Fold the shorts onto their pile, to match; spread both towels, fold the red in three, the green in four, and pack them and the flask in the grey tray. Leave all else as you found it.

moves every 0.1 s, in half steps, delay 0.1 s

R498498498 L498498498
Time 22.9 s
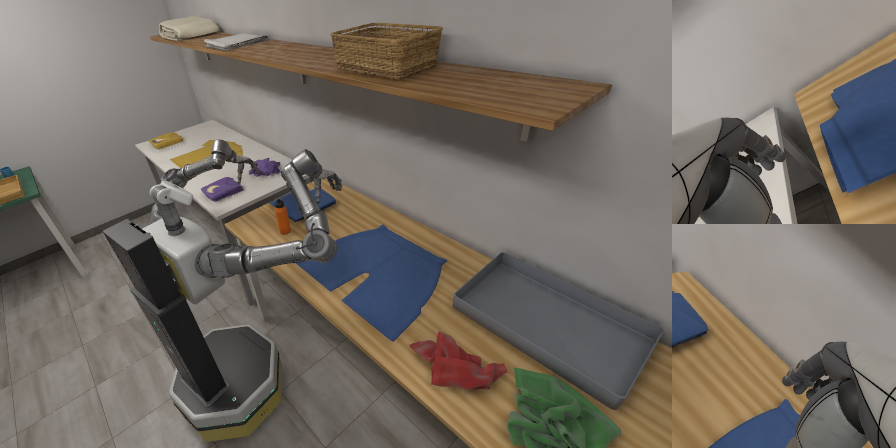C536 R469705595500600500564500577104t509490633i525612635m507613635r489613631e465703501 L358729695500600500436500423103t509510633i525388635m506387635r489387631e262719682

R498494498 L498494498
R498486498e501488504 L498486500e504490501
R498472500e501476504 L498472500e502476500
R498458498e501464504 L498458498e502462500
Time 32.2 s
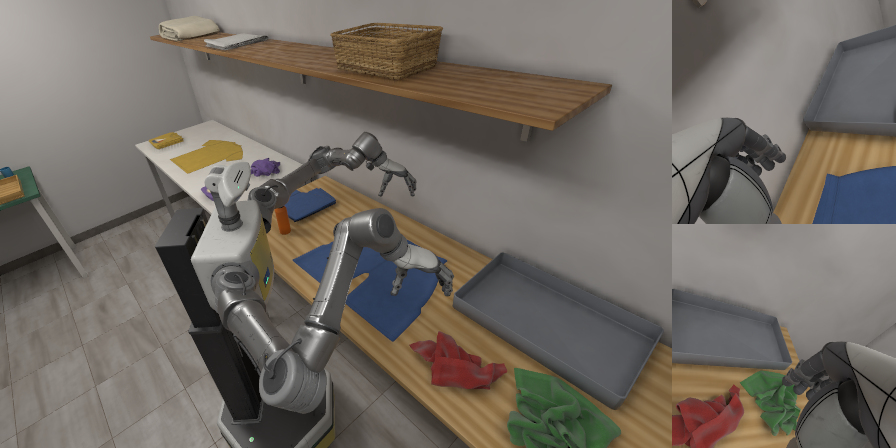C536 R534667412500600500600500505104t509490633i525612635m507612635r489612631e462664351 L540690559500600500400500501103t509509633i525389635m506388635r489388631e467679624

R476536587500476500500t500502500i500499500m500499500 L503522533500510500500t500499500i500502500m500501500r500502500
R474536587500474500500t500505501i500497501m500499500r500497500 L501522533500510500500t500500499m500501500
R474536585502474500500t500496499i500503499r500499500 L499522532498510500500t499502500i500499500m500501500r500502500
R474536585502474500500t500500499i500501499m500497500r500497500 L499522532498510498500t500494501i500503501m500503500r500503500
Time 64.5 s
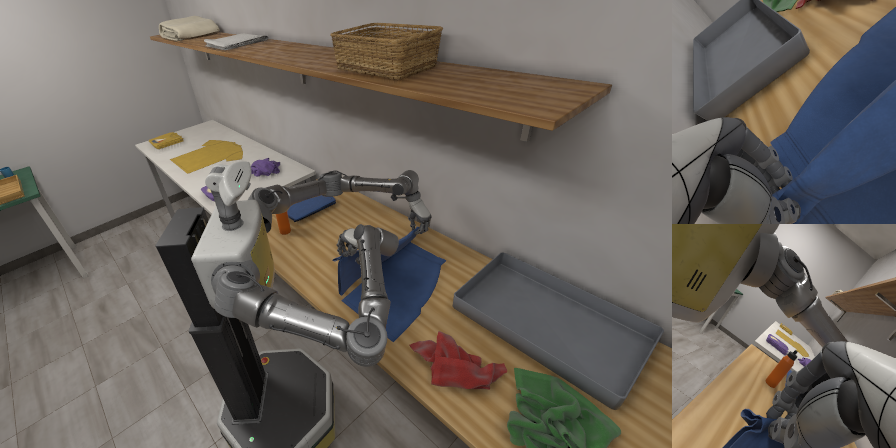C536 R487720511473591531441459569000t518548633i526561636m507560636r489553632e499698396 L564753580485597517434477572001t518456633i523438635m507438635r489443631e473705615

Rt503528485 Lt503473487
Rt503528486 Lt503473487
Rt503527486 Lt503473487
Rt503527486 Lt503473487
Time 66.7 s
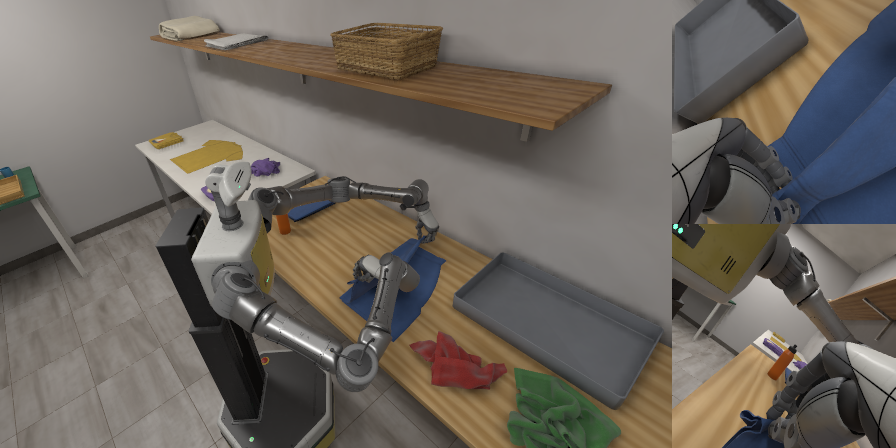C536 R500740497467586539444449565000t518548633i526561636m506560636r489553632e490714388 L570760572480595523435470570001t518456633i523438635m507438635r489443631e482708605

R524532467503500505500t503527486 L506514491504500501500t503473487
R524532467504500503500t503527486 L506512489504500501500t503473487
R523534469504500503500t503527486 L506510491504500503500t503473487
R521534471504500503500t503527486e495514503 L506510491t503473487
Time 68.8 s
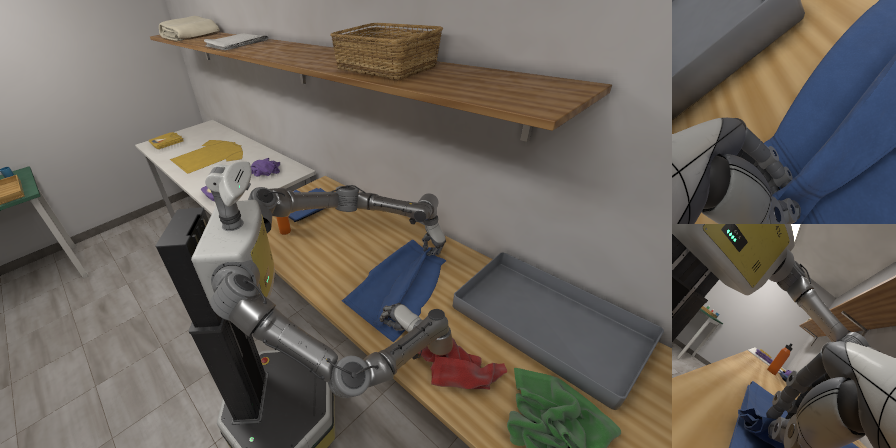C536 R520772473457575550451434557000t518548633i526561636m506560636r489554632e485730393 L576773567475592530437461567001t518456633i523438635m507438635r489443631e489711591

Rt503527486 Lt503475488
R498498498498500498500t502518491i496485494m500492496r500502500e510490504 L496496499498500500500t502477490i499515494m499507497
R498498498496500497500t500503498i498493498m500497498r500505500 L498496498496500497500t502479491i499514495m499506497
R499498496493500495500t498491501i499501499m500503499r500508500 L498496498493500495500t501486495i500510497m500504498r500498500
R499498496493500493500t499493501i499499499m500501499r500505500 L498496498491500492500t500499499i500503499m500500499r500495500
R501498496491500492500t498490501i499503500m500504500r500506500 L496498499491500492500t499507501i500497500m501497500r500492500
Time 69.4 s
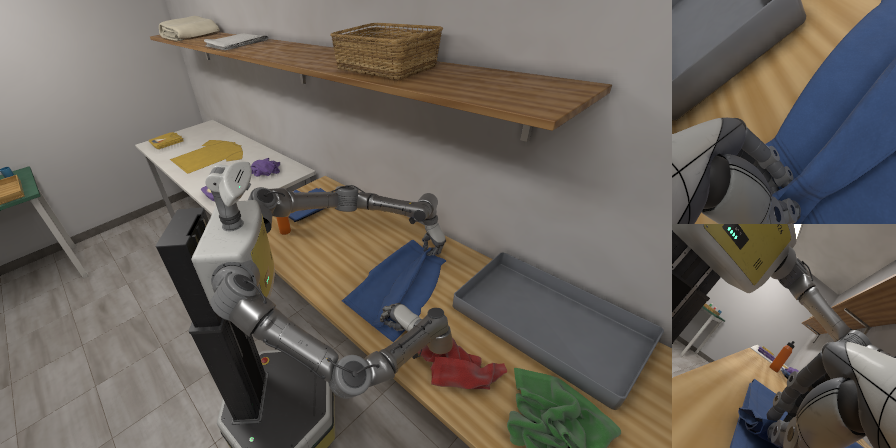C536 R520773472459577548450437559000t518545633i526560636m507560635r489558632e485729392 L576773567476593527436464568002t518456633i524438635m506438635r489442631e489712592

R498500498491500492500t499495501m500502501r500503500 L496498499493500493500i500498500m500499500r500495500
R498498500491500492500t499495500i500505500m500505500r500506500 L498498500493500493500t498510501i500494500m500496501r500494500
R498498500489500490500t500499500i500502500m500502500r500502500 L498496500493500493500t499506501i500497500m500498501r500497500
R498496498489500490500t499497500i500505500m500505500r500505500 L496498499491500494500t499506500i500495500m500495500r500495500e495502507
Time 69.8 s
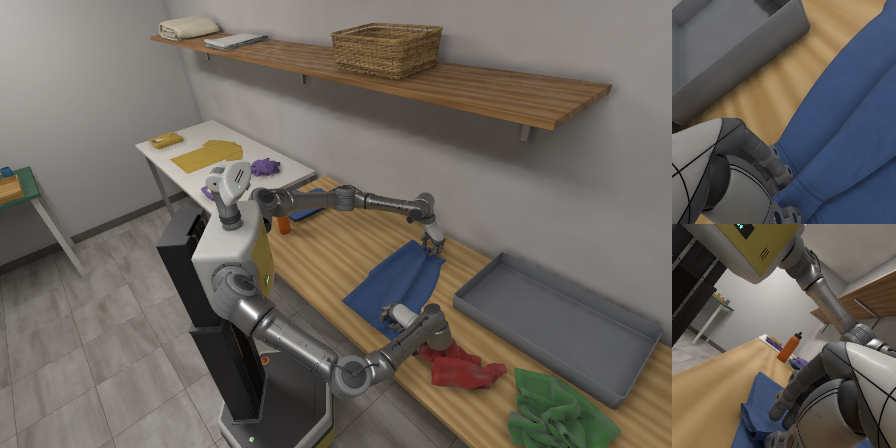C536 R521773472463582543447443563011t516536635i525564635m507564635r489564632e485727390 L576773566481596522435471570012t516463634i525435635m506435635r489435631e486713596

R496496497487500490500t500499500i500502500m500501500r500501500 L496498499491500494500t500501500i500499500m500498500r500498500
R496496499489500490500t499496500i500505500m500504500r500504500 L498496500493500493500t499503500i500496500m500495500r500495500
R498496500489500490500t500499500i500501500m500501500r500501500 L498496498493500493500t500501500i500498500m500498500r500498500
R498496500489500490500t499496500i500504500m500504500r500504500 L498496500493500493500t499504500i500495500m500495500r500495500
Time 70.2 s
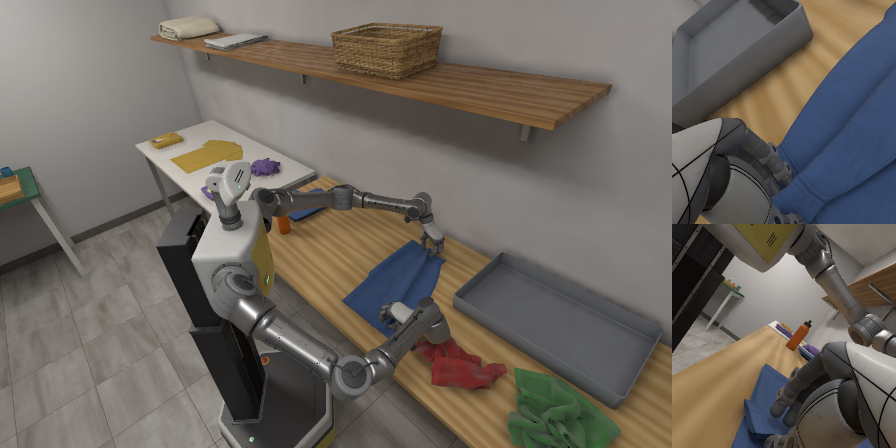C536 R521773471469588536443453567017t516534634i525568635m507567635r489568632e486724388 L576773566486598517434478572021t515468634i525431635m506431635r489430631e484714599

R498496500487500490500t500499500i500501500m500501500r500502500 L496498499493500495500t500502500i500499500m500499500r500499500
R496496501487500490500t499495500i500504500m500505500r500505500 L496498499493500495500t499504500i500496500m500496500r500496500
R496496499489500490500t500499500i500501500m500501500r500501500 L498496500493500493500t500502500i500499500m500499500r500499500
R496498499489500490500t499496500i500504500m500504500r500504500 L498498500493500493500t499505500i500495500m500495500r500495500
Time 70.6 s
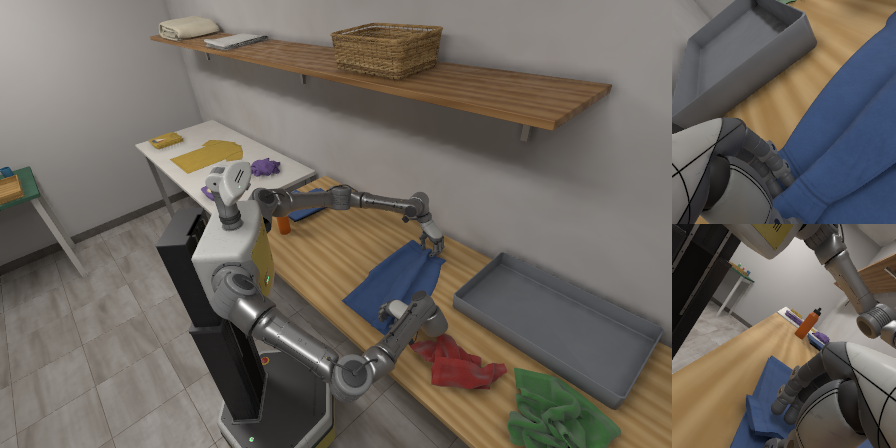C536 R521773471475593528440462570023t515531634i525571635m507571635r489572632e486721386 L577772566490599512433484573028t515471634i525427635m506427635r489427631e482716601

R496498499489500490500t500499500i500501500m500501500r500501500 L496498499493500495500t500501500i500499500m500499500r500499500
R498496502489500490500t499496500i500504500m500504500r500504500 L498496500493500495500t499504500i500496500m500496500r500496500
R498496500490500488500t500499500i500501500m500501500r500501500 L498496500493500493500t500501500i500499500m500499500r500499500
R496496499489500490500t499496500i500504500m500504500r500504500 L496498499493500493500t499505500i500495500m500495500r500495500
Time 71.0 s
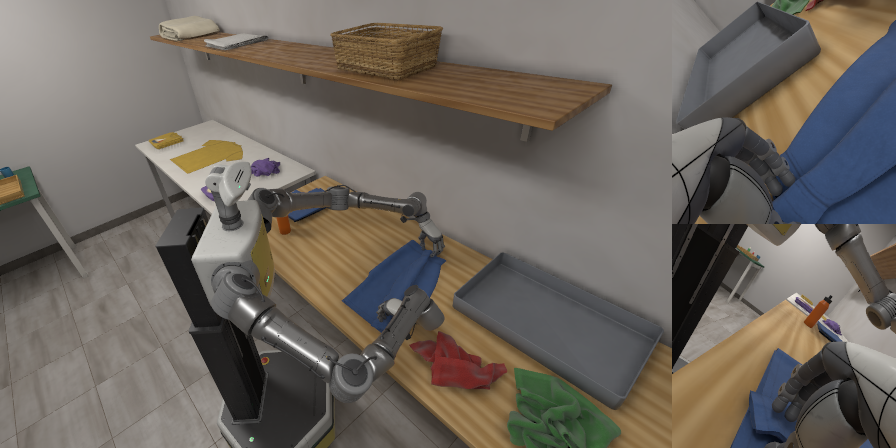C536 R521773471482596521438472573030t515528634i525574635m507574635r489575632e487719385 L577772566494600507432491573035t514475634i525424635m507424635r489423631e479717603

R496496499487500490500t500499500i500501500m500501500r500501500 L496498499493500493500t500501500i500499500m500499500r500499500
R498496502487500490500t499496500i500504500m500504500r500504499e510478502 L498494500493500495500t499504500i500496500m500496500r500496500
R496496501489500490500t500499500i500501500m500501500r500500499 L498496500493500495500t500501500i500499500m500499500r500499500
R496496501489500490500t499496500i500504500m500504500r500504500 L496498501493500493500t499505500i500496500m500496500r500495500
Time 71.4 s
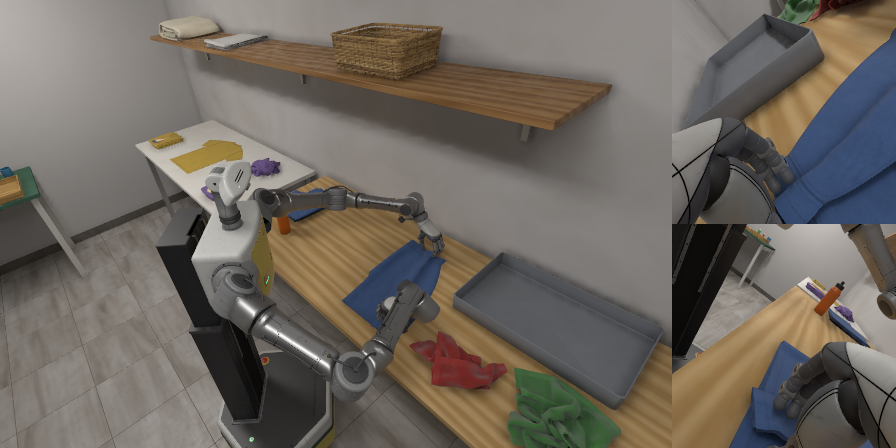C536 R521772471489599513436483575035t514525634i525577635m507577635r489578632e488715384 L577772566499600502432498573041t514478634i525420635m507420635r489420632e477719605

R496496499489500490500t500499500i500501500m500501500r500501500 L496498499493500493500t500501500i500499500m500499500r500499500
R496496501491500492500t499496500i500504500m500504500r500504500 L496496499495500495500t499504500i500496500m500496500r500496500
R498498500495500495500t499493500i500506500m500506500r500506500 L496496499496500497500t499506500i500494500m500494500r500494500
R498498500496500497500t498490500i500509500m500509500r500509500 Lt498509500i500491500m500490500r500491500
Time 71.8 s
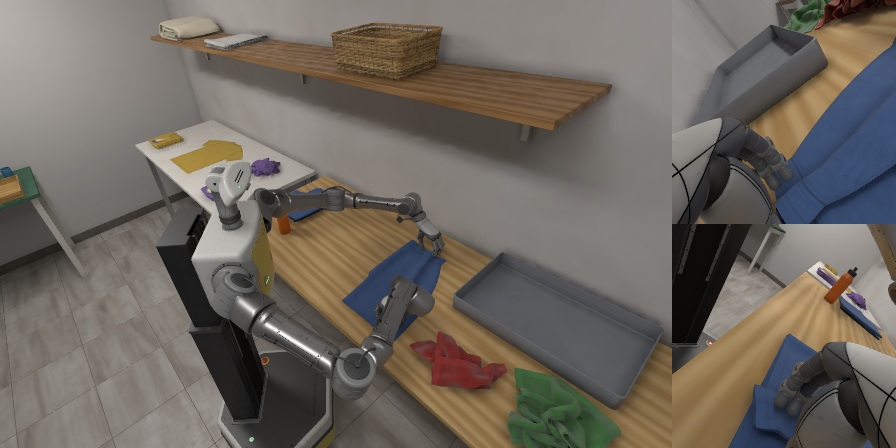C536 R521772471495600506435493576041t514522634i525580635m507580635r489580631e489713384 L577772566503600497432504573048t513481634i525417635m507417635r489416632e475721607

Rt498489499i500510500m500511500r500511500 Lt499509500i500492500m500491500r500491500
Rt499492499i500508500r500509500
Ri500505500r500505500 Lm500498500
Li500499500
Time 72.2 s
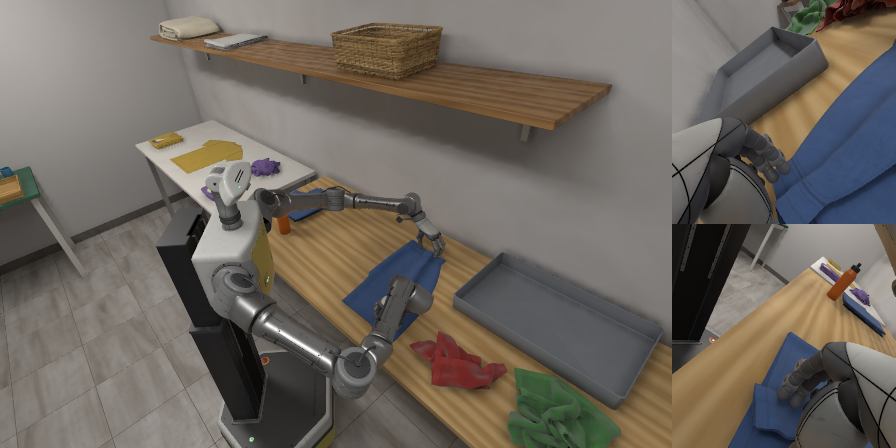C536 R521772471496600504435495576065t512510634i525591635m507592635r489592631e489712384 L577772566503600496432505573067t512491634i525407635m507407635r489406632e474721607

Rt500499500
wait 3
R497492508498500498500 L492494497496500497500
R497486518495500495500 L487488494495500495500
R495480532491500491500 L479486491491500492500
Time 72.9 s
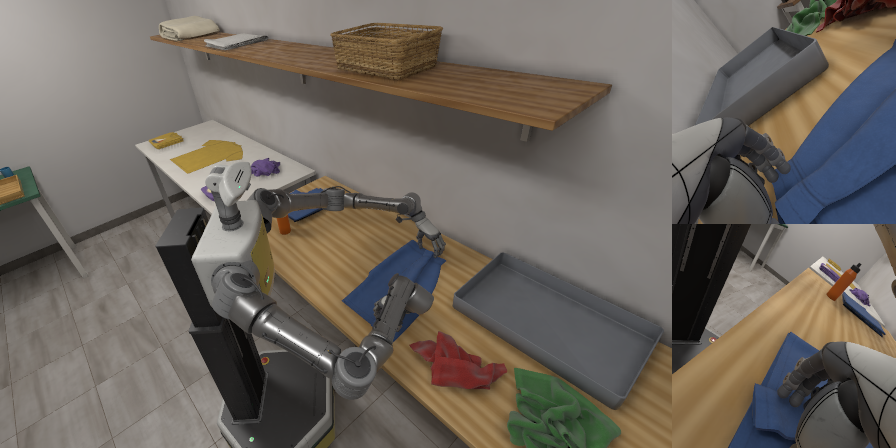C536 R521772471497600504435495576069t512508634i525593635m507593635r489594631e489712384 L577772565504600496432506573069t512492634i525407635m507406635r489405632e474721607

R496478540488500488500 L474484488489500492500
R497480544486500488500 L470486485489500490500
R497484544486500488500 L468488483489500490500
R497490544488500488500 L469494481487500490500
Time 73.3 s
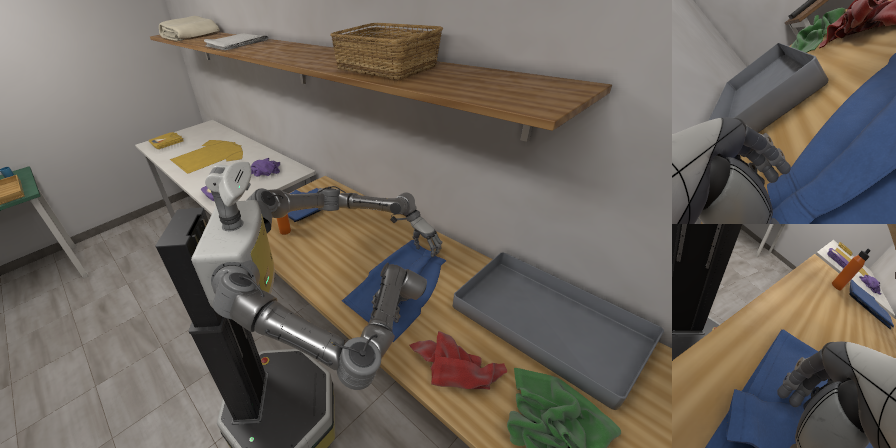C536 R521768478504600495435506576069t512508634i525593635m507593635r489594631e493709390 L572769563510599489433514573069t512492634i525407635m507406635r489405632e468723612

R499496542488500488500 L469496479487500492500
R499500542488500488500 L467500476489500492500
R499506542486500488500 L466506474489500490500
R502512541486500488500 L466510472489500490500
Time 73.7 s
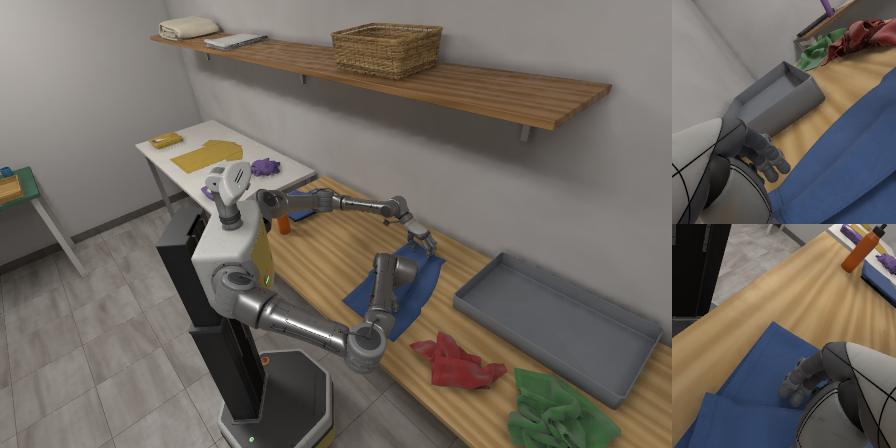C536 R521767487512598486436519575069t512508634i525593635m507593635r489594631e498706399 L566768559516597481434525571069t512492634i525407635m507406635r489405632e460728616

R502518539488500488500 L466512472489500492500
R503518533491500491500 L472512475491502492500
R500514522493498493500 L477510480493502495500
R500508512 L486504488496500497500
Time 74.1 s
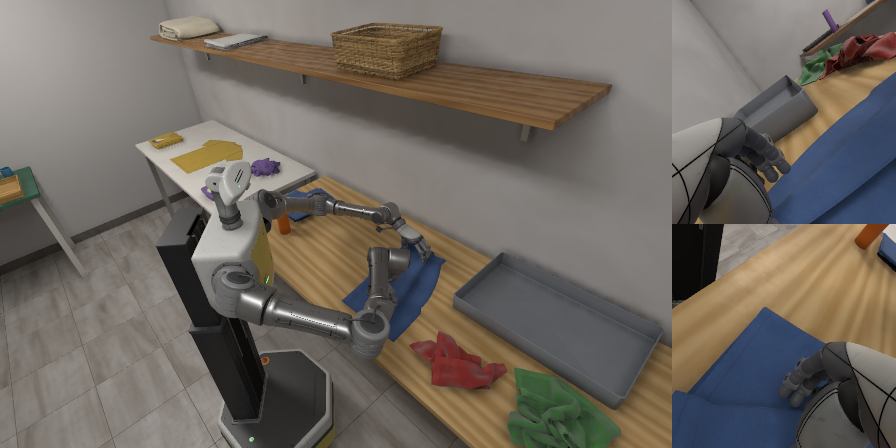C536 R522770495519595477438530573069t512508634i525593635m507593635r489594631e501706409 L560771553522594475436534569069t512492634i525407635m507406635r489405632e453733617

hold
hold
hold
hold
R501498494 L503498494
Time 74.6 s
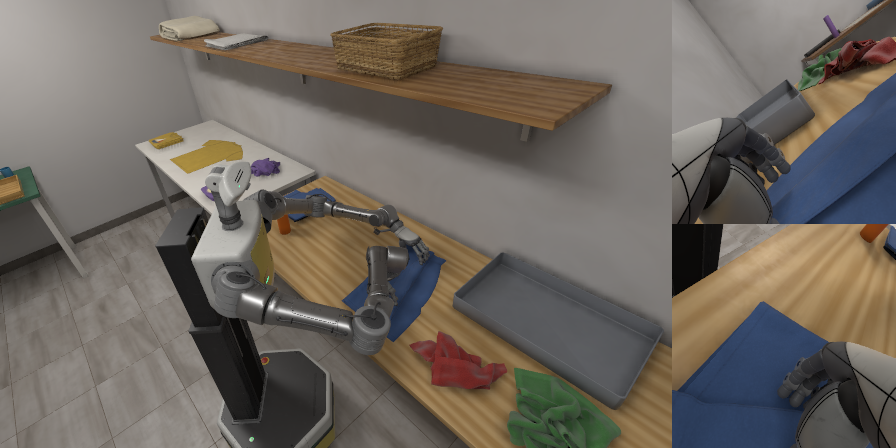C536 R523772497521595475438532572069t512508634i525593635m507593635r489594631e501707412 L559772552523593473436536568069t512492634i525407635m507406635r489405632e452735617

R506498487 L508498487
R513498480 L513498480
R516498476 L518498475
R518498477 L519498471
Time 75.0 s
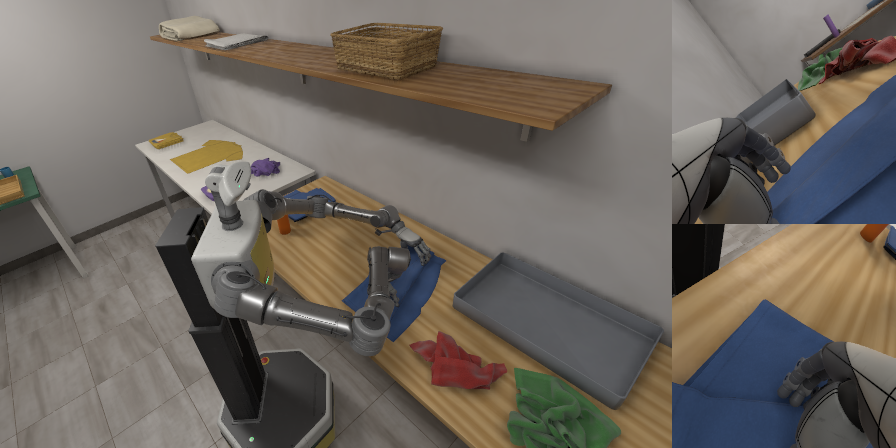C536 R524772495521595476438532572069t512508634i525593635m507593635r489594631e501706410 L561772550523594473436535568069t512492634i525407635m507406635r489405632e454735616

R518498475e500490490 L519498473
R518498475 L519496473
R516498474 L519496473
R516498474 L520496475
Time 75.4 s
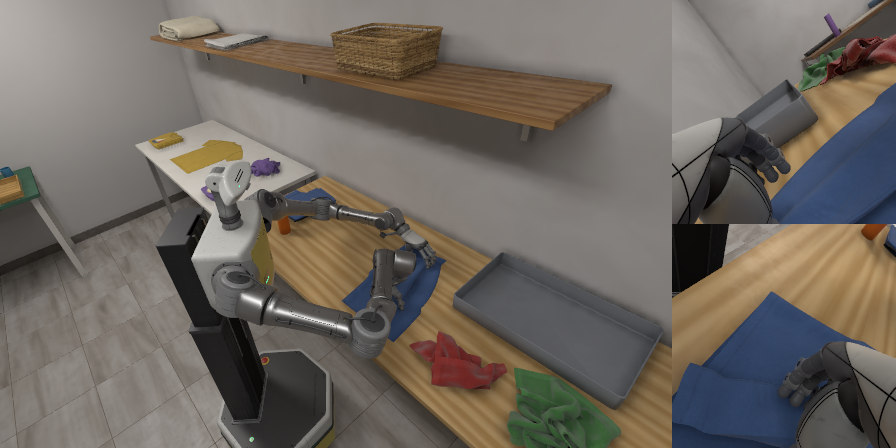C536 R528772490521595476438532572069t512508634i525593635m507593635r489594631e501705408 L565772545523594473436535569069t512492634i525407635m507406635r489405632e458736611

R518498475 L521496473
R520498475 L519498473
R518498475 L519498473
R518498475 L518498475
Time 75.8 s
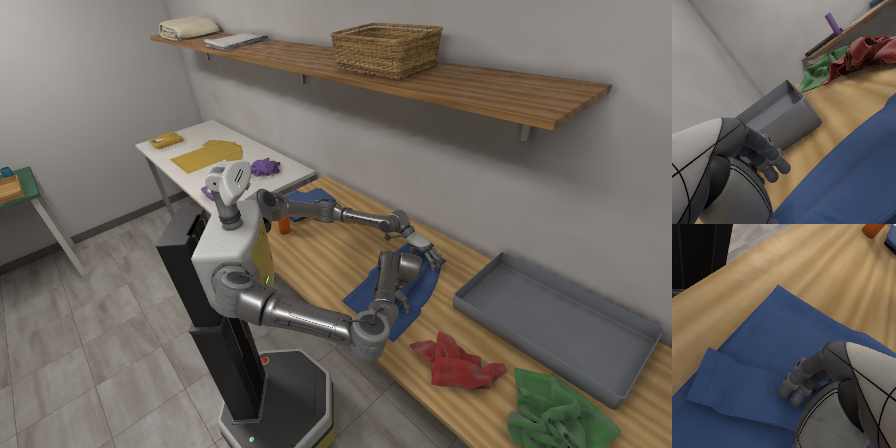C536 R533772485521595476438532572069t512508634i525593635m507593635r489594631e500704405 L570772540523594473436535569069t512492634i525407635m507406635r489405632e463736607

R518498475 L518496475
R519498473 L519496473
R519498473 L518498475
R518498475 L518496475
